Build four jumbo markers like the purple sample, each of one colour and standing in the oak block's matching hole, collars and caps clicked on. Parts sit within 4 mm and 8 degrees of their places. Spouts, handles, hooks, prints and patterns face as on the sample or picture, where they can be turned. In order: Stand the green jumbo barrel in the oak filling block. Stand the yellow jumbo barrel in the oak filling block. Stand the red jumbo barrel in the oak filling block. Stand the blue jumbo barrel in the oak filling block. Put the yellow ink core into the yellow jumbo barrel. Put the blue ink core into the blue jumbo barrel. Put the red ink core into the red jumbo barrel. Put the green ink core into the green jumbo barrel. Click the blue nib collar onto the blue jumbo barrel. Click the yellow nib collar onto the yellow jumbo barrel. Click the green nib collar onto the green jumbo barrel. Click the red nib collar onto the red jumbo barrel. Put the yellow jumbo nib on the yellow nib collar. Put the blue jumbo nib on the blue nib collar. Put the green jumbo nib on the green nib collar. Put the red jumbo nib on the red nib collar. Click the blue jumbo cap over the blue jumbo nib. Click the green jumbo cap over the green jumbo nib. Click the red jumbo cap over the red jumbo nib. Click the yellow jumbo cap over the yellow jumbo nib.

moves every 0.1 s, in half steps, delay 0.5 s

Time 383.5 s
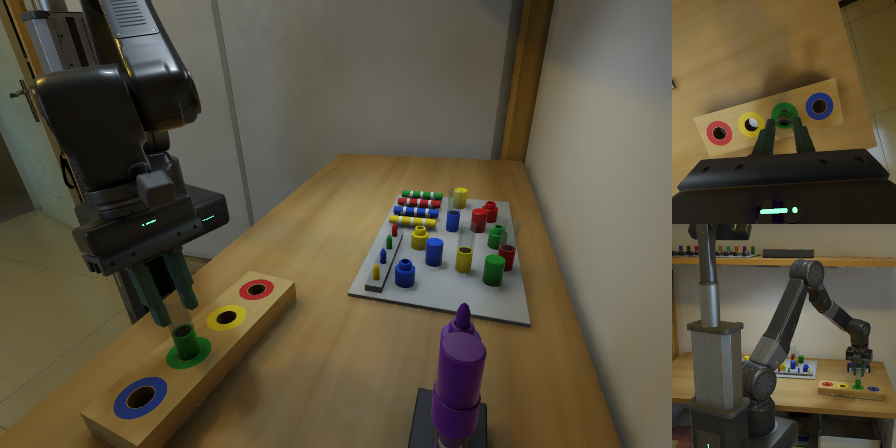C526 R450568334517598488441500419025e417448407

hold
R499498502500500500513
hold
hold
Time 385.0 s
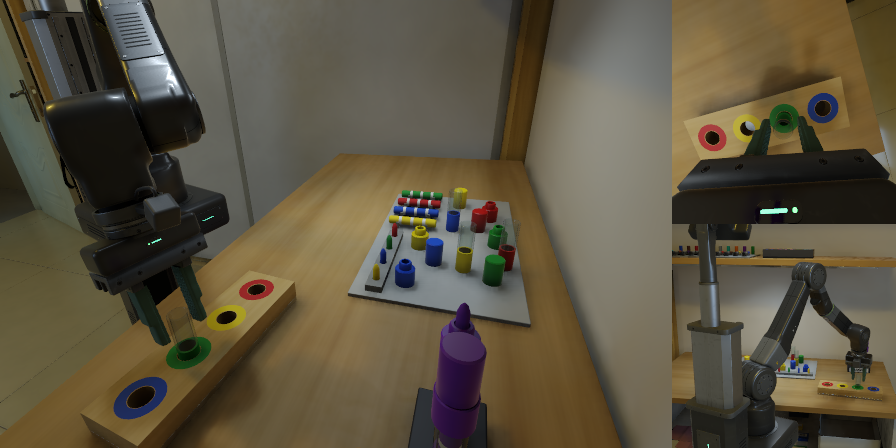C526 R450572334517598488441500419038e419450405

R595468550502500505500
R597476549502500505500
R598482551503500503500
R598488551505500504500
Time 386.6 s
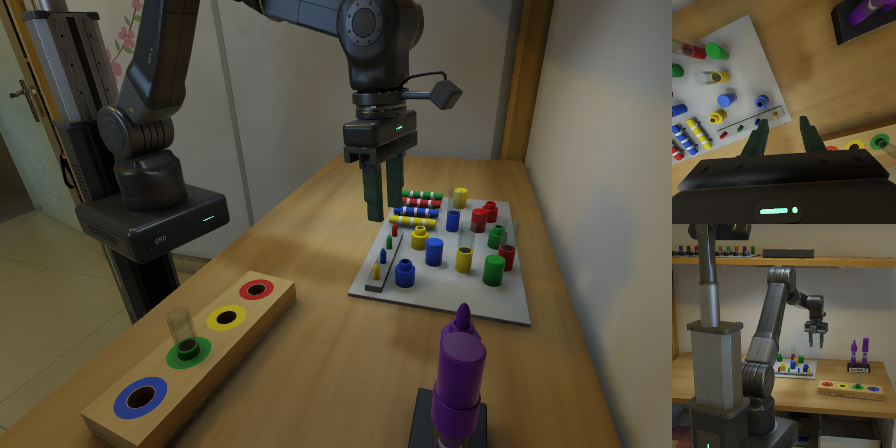C526 R517552368504600496441499419044e447456425

R561528531502500501500
R534526519
R512520507
R504514501
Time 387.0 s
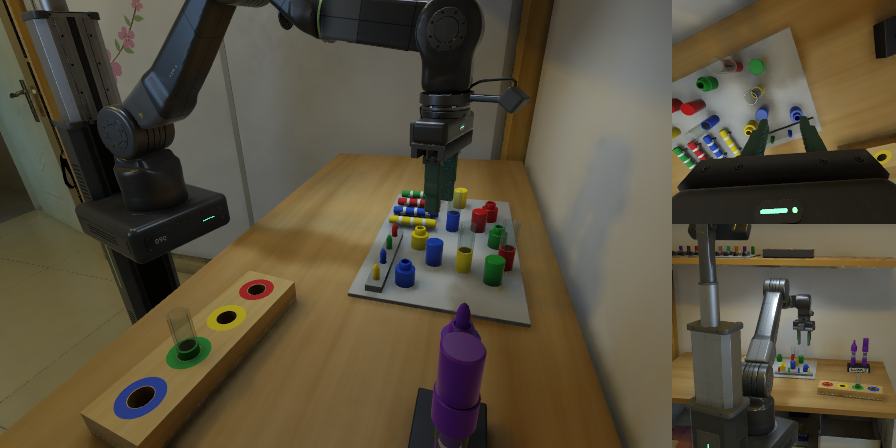C526 R538555379500600499442499419044e462469428

R498508499
R498504499
R498502499
hold
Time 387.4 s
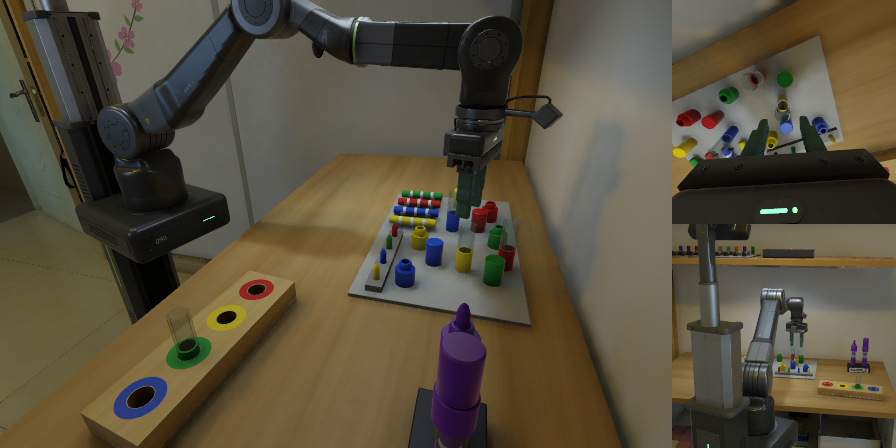C526 R550562385499600500441499419044e472482430

R496500500
hold
hold
hold
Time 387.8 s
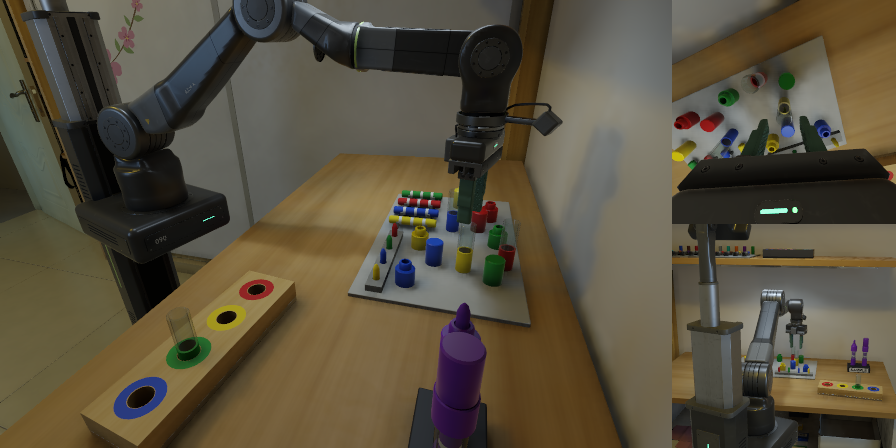C526 R551563384500600500441499419044e472483430

hold
hold
hold
R496498499
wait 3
R498510499
R498522499
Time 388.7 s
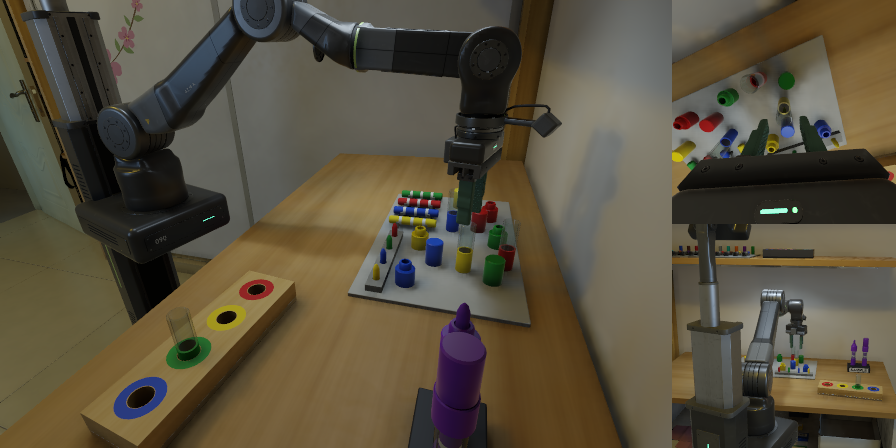C526 R550564384500600500442500419044e472483430

R498532499
R497532501501500498500
R496526500
R498518499
hold
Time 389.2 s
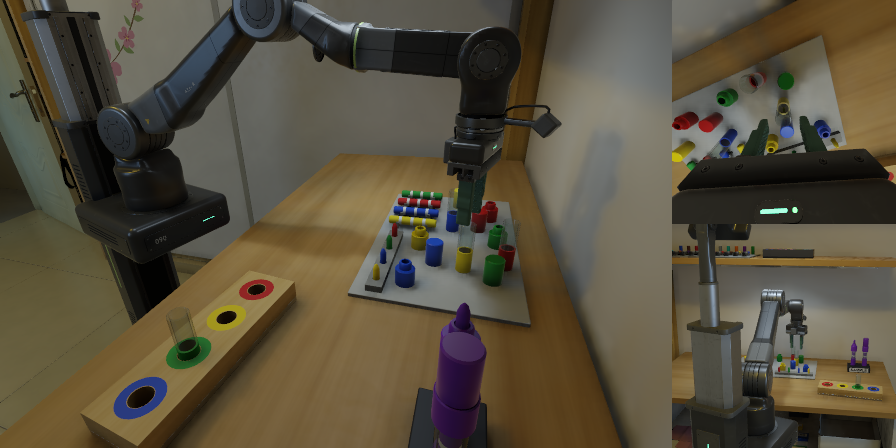C526 R550565384500600500442500419044e472483430

R497502501
R497498501500500500477
hold
hold
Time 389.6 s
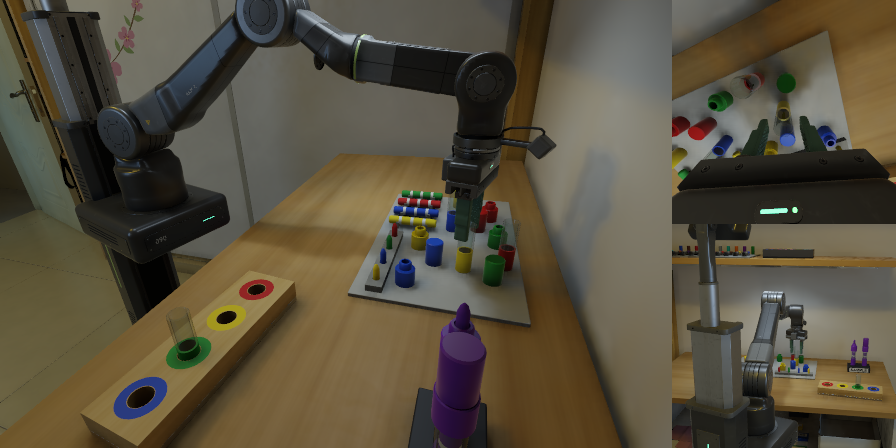C526 R550571384500600500442500419044e473485429

hold
hold
hold
R497498501500500500495
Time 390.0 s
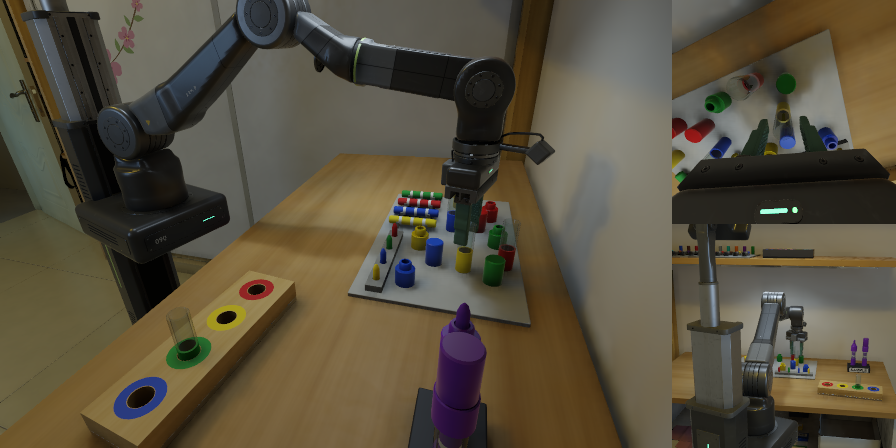C526 R550573384500600500441500419044e474486429

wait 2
R496478499
R492456497
R474434490
R452426485
R428430476
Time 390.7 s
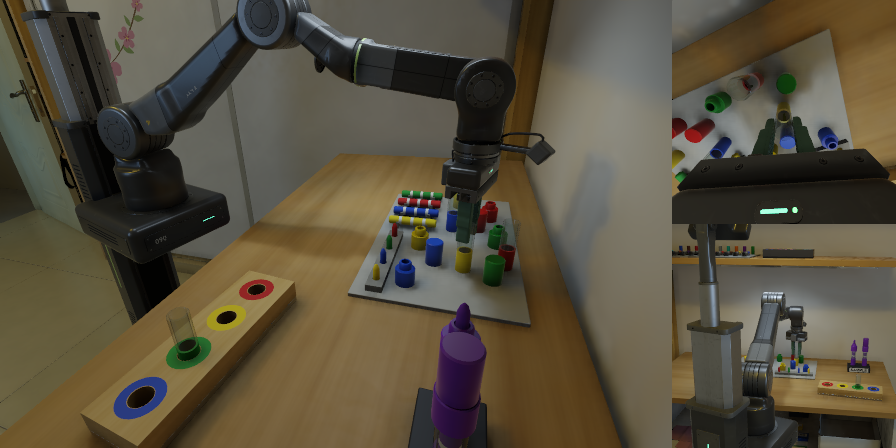C526 R550573384500600500442500419025e474486429

R413446470
R404460465
R400470465
R398478465
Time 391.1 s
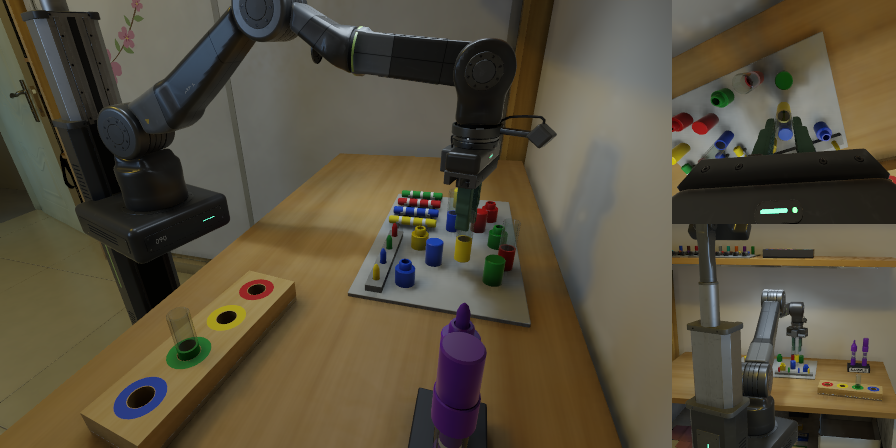C526 R548565383500600500442500419025e471481429

R396484464
R396490464
R396494464
R398498465
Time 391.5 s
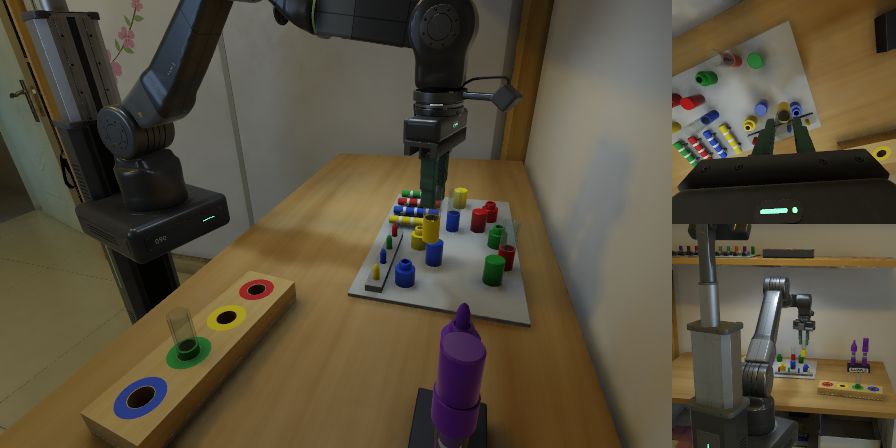C526 R531553377500600500442500419025e458465428

R398502465
R395506466
R395508466
R398512465
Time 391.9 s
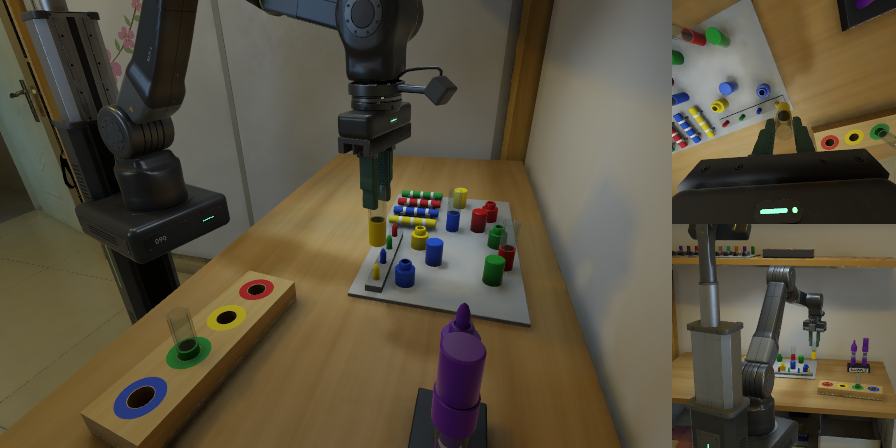C526 R509550369500600500442500419025e445454425

R400518465
R405524467
R415528471
R439530482
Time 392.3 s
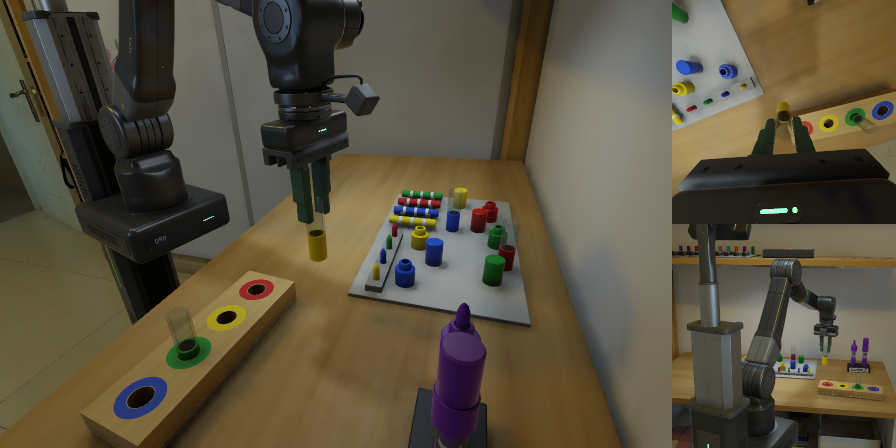C526 R487551362500600500442500419025e433447423

R463528491
R484520496
R496514500
R499508502
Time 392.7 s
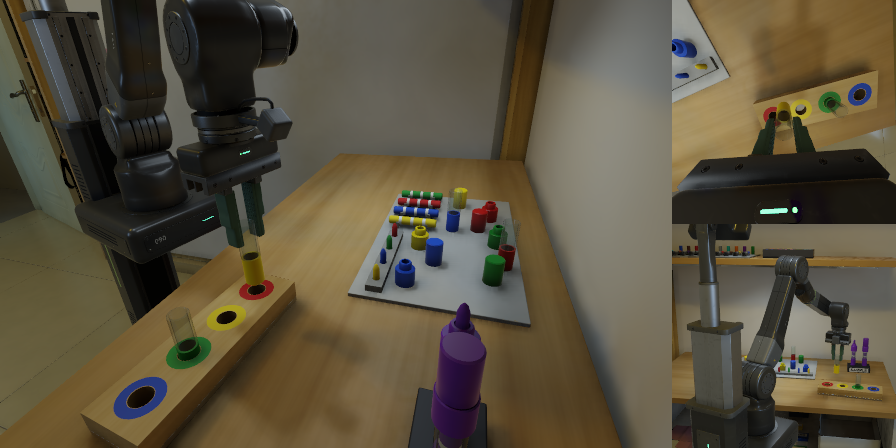C526 R466555354500600500442501419025e424445419

R499506502
hold
R499500502
hold
